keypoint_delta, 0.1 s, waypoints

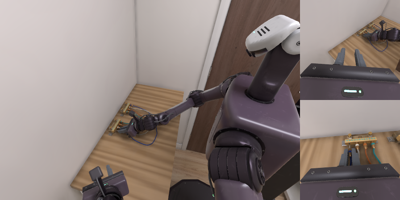R -153 695 594, -81 55 21, 25 0 97, 10. L -141 493 244, -38 50 78, 90 0 44, 28. Base. Camera 730, 2 61 79, 100 -3 0

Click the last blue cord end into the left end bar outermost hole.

R500500500502501508497500490 L501500501497500499497500498 B500500500
